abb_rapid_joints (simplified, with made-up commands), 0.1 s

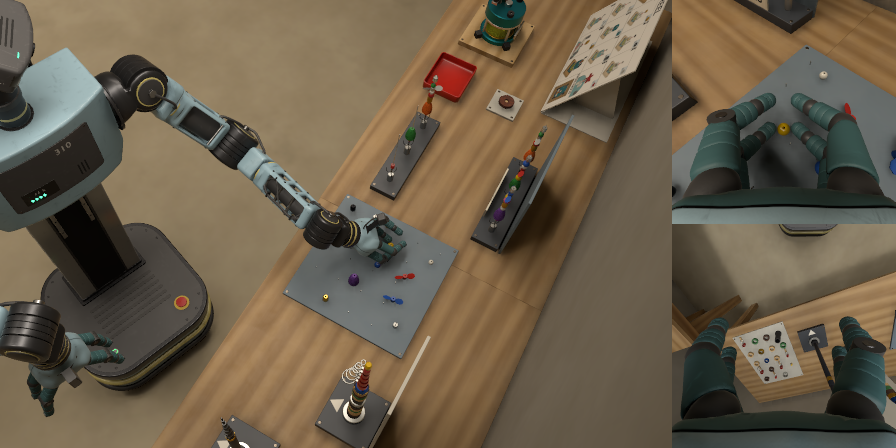R joints 129 33 -111 82 -59 97 134, 500 -173 1131, 0 0 -100, 0 100 0, 112, tips 19 -66 131, 19 66 131, -19 66 131, -19 -66 131. L joints 20 29 -7 79 -18 -71 157, 573 533 816, 39 70 -59, 87 -49 0, 15, tips 19 15 131, 19 -16 131, -19 -17 131, -19 16 131. Torso joints 665. Base. Camera 966 -86 2239, -32 34 -88, 66 75 5
T_ROB_R: MoveAbsJ [129.2,33.4,-110.8,81.5,-58.7,97.3,134.2], v10, fine, tool0;
T_ROB_R: g_MoveTo 111.7;
T_ROB_R: Set_thumb [18.6,-65.8,131.2];
T_ROB_R: Set_index [18.6,65.7,131.2];
T_ROB_R: Set_middle [-18.6,65.7,131.2];
T_ROB_R: Set_ring [-18.6,-65.7,131.2];
T_ROB_L: MoveAbsJ [19.9,29.1,-7.2,78.7,-18.5,-71.4,157.2], v10, fine, tool0;
T_ROB_L: g_MoveTo 14.6;
T_ROB_L: Set_thumb [18.6,14.7,131.4];
T_ROB_L: Set_index [18.6,-16.1,131.2];
T_ROB_L: Set_middle [-18.6,-16.8,130.7];
T_ROB_L: Set_ring [-18.6,16.5,131.1];
Set_torso [665.4];
Set_base [0.0,0.0,0.0];

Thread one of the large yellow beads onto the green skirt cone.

T_ROB_L: g_MoveTo 4.6;
T_ROB_L: Set_thumb [18.6,8.7,131.4];
T_ROB_L: Set_index [18.6,-11.1,131.2];
T_ROB_L: Set_middle [-18.6,-12.8,130.7];
T_ROB_L: Set_ring [-18.6,11.5,131.1];
